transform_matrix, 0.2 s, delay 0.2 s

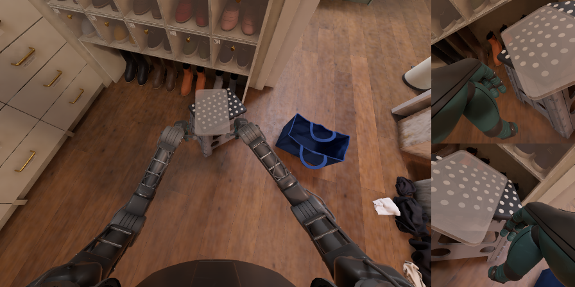R 565 -115 435, 0 5 -100, 100 -5 -1, 56, tips 15 11 124, 21 82 125, 4 83 125, -13 83 122. L 552 156 435, 0 -6 -100, -99 -13 1, 55, tips 15 -12 124, 21 -82 125, 4 -82 125, -12 -83 122. Base. Head 0 69. Camera 216 -1 1150, 36 0 -93, 0 -100 0
right matrix: 0.050 0.999 -0.003 0.565 0.997 -0.050 0.053 -0.115 0.053 -0.006 -0.999 0.435; gripper: 0.056; thumb: 0.015 0.011 0.124; index: 0.021 0.082 0.125; middle: 0.004 0.083 0.125; ring: -0.013 0.083 0.122
left matrix: 0.129 -0.992 0.001 0.552 -0.990 -0.129 -0.061 0.156 0.061 0.007 -0.998 0.435; gripper: 0.055; thumb: 0.015 -0.012 0.124; index: 0.021 -0.082 0.125; middle: 0.004 -0.082 0.125; ring: -0.012 -0.083 0.122
base: 0.000 0.000 0.000
head: 0.000 1.198

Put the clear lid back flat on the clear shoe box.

right matrix: 0.054 0.999 0.006 0.626 0.997 -0.055 0.053 -0.109 0.053 0.003 -0.999 0.397; index: 0.021 0.083 0.125
left matrix: 0.129 -0.992 0.007 0.616 -0.990 -0.129 -0.063 0.147 0.064 0.001 -0.998 0.397; ring: -0.012 -0.082 0.122
